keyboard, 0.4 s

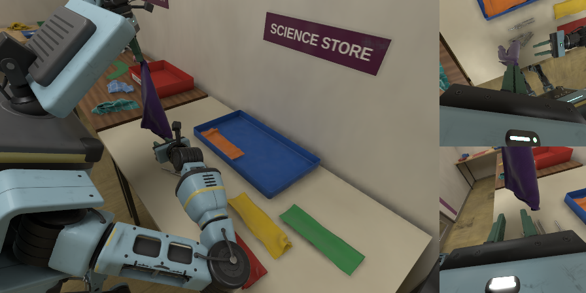R -193 534 698, -54 32 78, 82 0 57, 32. L -262 278 830, 23 97 -3, 8 -5 -100, 2. Base. Camera 714, 1 62 79, 100 -2 0

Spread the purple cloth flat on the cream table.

R> d8 f3 w1 i1 q1 L> a1 f3 w2 q11 j6 x2
